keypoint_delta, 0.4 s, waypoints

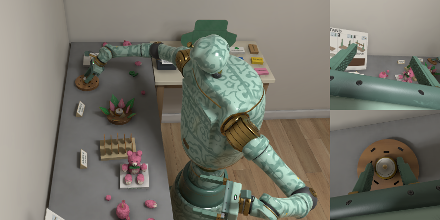R -363 1320 1617, -59 80 -14, -22 1 98, 48. L 173 951 625, -96 8 25, 25 -6 97, 110. Base. Camera 1363, 5 69 72, 100 -7 0

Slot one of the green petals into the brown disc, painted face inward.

R518441494500500499499500499 L500500500 B500500500
